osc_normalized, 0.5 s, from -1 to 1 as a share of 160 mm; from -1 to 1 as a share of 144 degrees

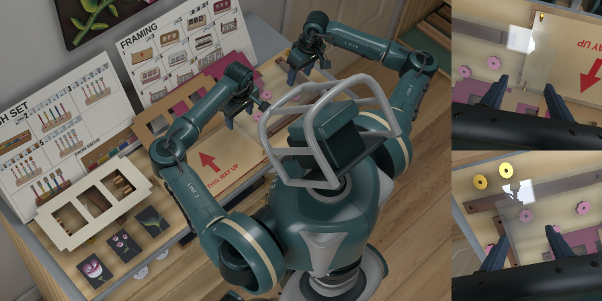R 430 -378 94, 3 11 -99, 1 99 11, 63. L 433 -138 96, 3 -11 -99, 1 99 -11, 62. Base. Camera -326 666 1588, 39 -39 -83, -67 -74 3

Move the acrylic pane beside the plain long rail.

[-0.143, -0.245, -0.026, 0.003, 0.009, 0.003, -0.12, -0.146, -0.239, -0.023, 0.000, 0.009, 0.003, -0.11, 0.000, 0.000, 0.000]
